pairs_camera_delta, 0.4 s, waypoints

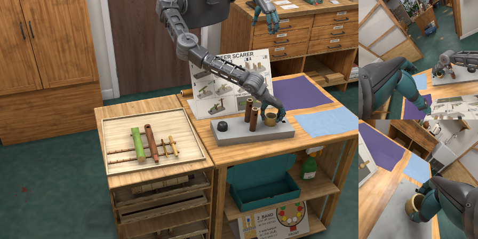R 425 -9 1683, 1 82 57, 100 -3 2, 48, tips 16 14 125, 21 77 126, 4 78 125, -12 70 121. L 376 -415 1637, 1 81 59, -54 -49 69, 96, tips 15 12 123, 21 -106 124, 4 -106 125, -13 -107 122. Base. Camera 1786, -2 -81 -58

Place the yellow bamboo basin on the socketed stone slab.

R: position x=+0 y=+4 z=+2 rotation rx=+0.3 ry=+0.2 rz=-0.3 grip=-14 thumb thumb_x=+0 thumb_y=+2 thumb_z=+0 index index_x=+0 index_y=-1 index_z=+0 middle middle_x=+0 middle_y=+0 middle_z=+0 ring ring_x=+0 ring_y=-1 ring_z=+0 | L: position x=+0 y=+0 z=+0 | base forward=+0 left=+0 turn_left=+0.0
